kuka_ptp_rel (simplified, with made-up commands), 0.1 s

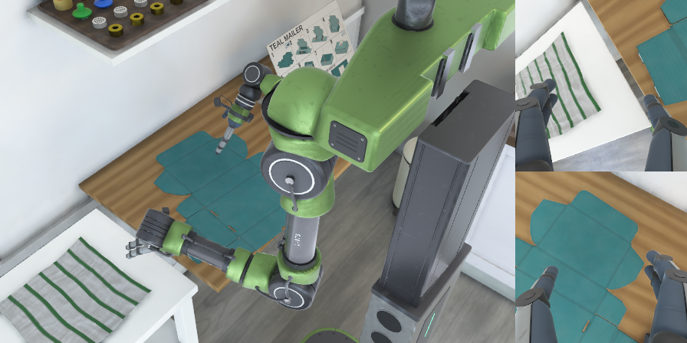R joints 3 19 79 41 -97 50, 655 -162 1013, 47 12 -88, 50 -86 14, 126, tips 0 -73 146, 12 71 146, -12 71 146. L joints 19 -7 107 30 -102 31, 491 283 983, 56 4 -83, -48 -80 -36, 126, tips 0 72 146, 12 -71 147, -12 -71 147. Torso joints 804. Base. Camera -318 811 2221, 46 -54 -71, -76 -65 0

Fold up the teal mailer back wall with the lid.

R: PTP_REL {A1 0.97, A2 -2.74, A3 3.39, A4 0.85, A5 2.06, A6 2.11}
L: PTP_REL {A1 -3.48, A2 0.14, A3 -0.03, A4 1.72, A5 3.78, A6 4.84}
